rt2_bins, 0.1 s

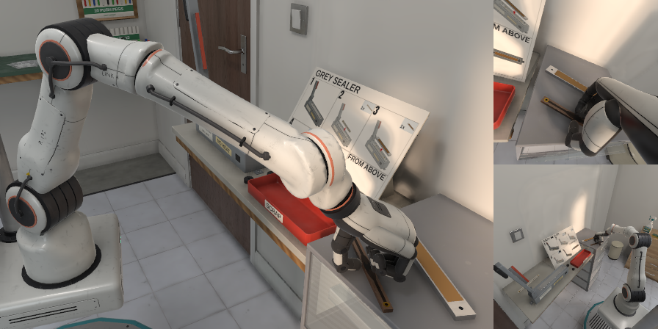R 633 -339 58, 3 10 -99, 98 -20 1, 11, tips 24 43 155, 25 90 157, 9 61 105, -14 57 93, -31 55 84. Base. Camera 255 -848 592, 25 85 -47, 96 -28 0

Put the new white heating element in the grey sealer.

0 128 129 128 128 128 128 234 128 128 128 128 128 128 128 128 128 128 128 128 128 128 128 128 128 128
